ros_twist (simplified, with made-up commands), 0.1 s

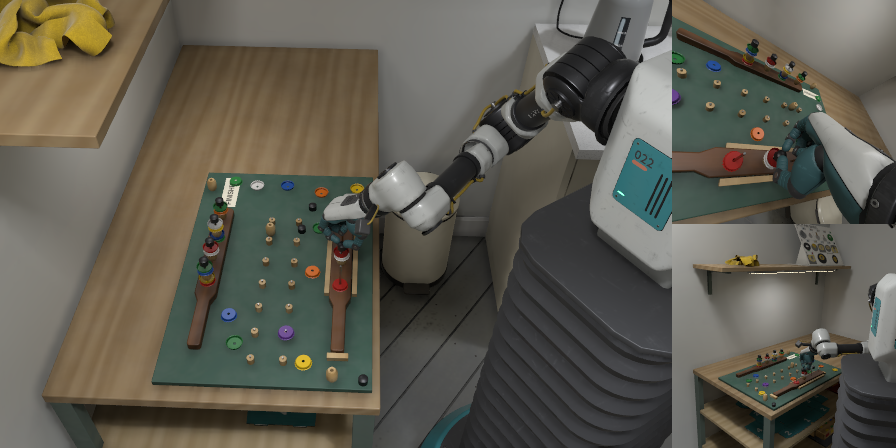R 283 -428 85, 0 0 -100, 48 -87 0, 1, tips 18 34 107, 19 57 108, 7 44 74, -10 40 66, -21 39 60. Base. Camera 769 324 1048, -37 -60 -71, -85 53 0

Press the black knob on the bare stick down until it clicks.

twist: {linear: {x: -0.002, y: 0.002, z: -0.038}, angular: {x: 0.00, y: 0.00, z: 0.00}}
gripper: {position: 0.000}
thumb: {thumb_x: 0.004, thumb_y: -0.012, thumb_z: 0.000}
index: {index_x: 0.000, index_y: 0.000, index_z: 0.000}
middle: {middle_x: 0.000, middle_y: 0.000, middle_z: 0.000}
ring: {ring_x: 0.000, ring_y: 0.000, ring_z: 0.000}
little: {little_x: 0.000, little_y: 0.000, little_z: 0.000}
cmd_vel: {linear: {x: 0.000, y: 0.000}, angular: {z: 0.00}}
